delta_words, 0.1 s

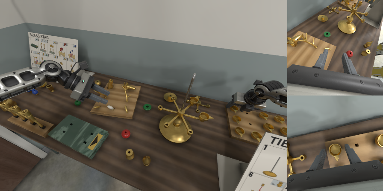R 485 486 394, 12 93 35, 94 0 -33, 56. L -167 370 359, 75 66 4, 5 0 -100, 42. Base. Head 8 45. Camera 528, 0 71 71, 100 0 0

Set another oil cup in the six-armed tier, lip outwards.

R down 2 tipaway 0 L right 0 B500500500
